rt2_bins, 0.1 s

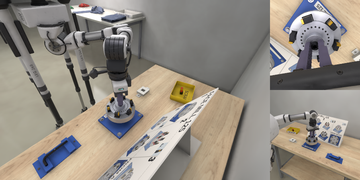R 748 4 940, 1 0 -100, -85 52 0, 15. Base. Camera 1058 -245 1329, -52 57 -64, 72 69 2

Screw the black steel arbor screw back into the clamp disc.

0 128 128 128 127 129 83 255 128 128 128
